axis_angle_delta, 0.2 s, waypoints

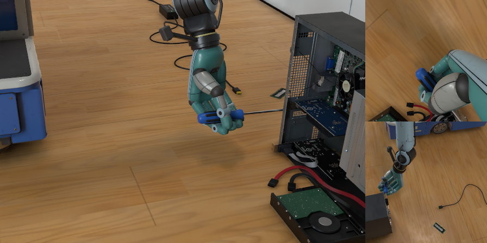R 462 618 86, 84 25 -48, -46 -13 -88, 0, tips 19 54 144, 24 65 148, 5 60 147, -15 64 145, -33 72 131. Camera 1283 236 573, -83 29 -47, 32 95 3

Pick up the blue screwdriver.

position: 0.0 0.1 -0.1; rotation: 0.03 1.00 -0.07 7.5; thumb: 0.4 2.0 -1.0; index: -0.1 -1.8 -0.8; middle: 0.0 -0.1 -0.1; ring: 0.0 -0.2 -0.1; little: 0.1 -0.2 0.0
